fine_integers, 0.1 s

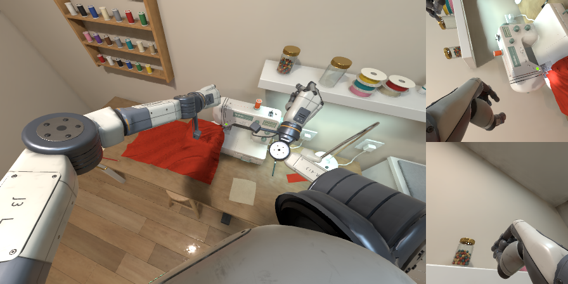R 362 -457 1270, 74 -67 -5, -18 -27 95, 0, tips 21 44 80, 18 46 124, 6 44 74, -10 40 66, -22 39 60. L 570 -218 1148, 83 -11 -55, 13 99 0, 15, tips 15 -26 125, 15 -67 125, 6 -44 75, -10 -41 66, -22 -39 60. Camera 105 -30 1559, 51 -24 -82, -42 -91 0
36171,-45739,127015,16407,4331,8866,0,2113,4392,8025,1754,4578,12380,626,4356,7436,-983,4003,6601,-2235,3850,5953,56964,-21813,114786,1473,21527,-728,1488,1461,-2555,12461,1500,-6735,12536,615,-4353,7454,-988,-4051,6589,-2157,-3886,5978

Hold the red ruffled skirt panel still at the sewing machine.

36171,-45739,124814,16416,4328,8862,0,2114,4418,8007,1730,4740,12445,635,4331,7461,-985,4003,6591,-2233,3851,5944,56964,-21813,112687,1455,21538,-715,1512,1450,-2577,12485,1504,-6752,12525,651,-4344,7435,-997,-4082,6600,-2138,-3892,5977
